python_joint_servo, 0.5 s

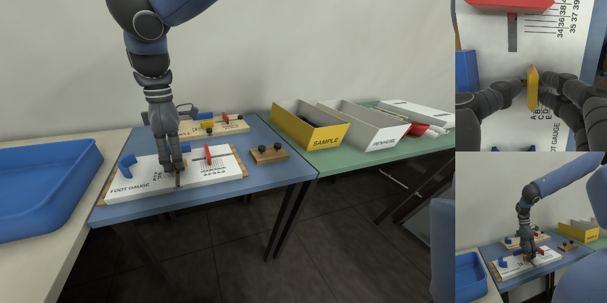R joints 145 10 -113 120 -50 45 16, 504 102 45, -7 -2 -100, -99 -13 8, 23, tips 0 -23 177, 15 22 178, -15 22 178. Torso joints 303. Base. Camera 141 -12 335, 80 -9 -59, -11 -99 0
arm.servo_j([2.530, 0.179, -1.970, 2.087, -0.877, 0.790, 0.281])
arm.gripper.move(0.023)
arm.move_thumb(0.000, -0.023, 0.177)
arm.move_index(0.015, 0.022, 0.178)
arm.move_middle(-0.015, 0.022, 0.178)
torso.move(0.303)
base.move(0.000, 0.000, 0.000)

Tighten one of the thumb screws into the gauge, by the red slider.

arm.servo_j([2.646, 0.235, -2.027, 2.081, -0.889, 0.889, -0.073])
arm.gripper.move(0.033)
arm.move_thumb(0.000, -0.028, 0.176)
arm.move_index(0.015, 0.027, 0.178)
arm.move_middle(-0.015, 0.027, 0.178)
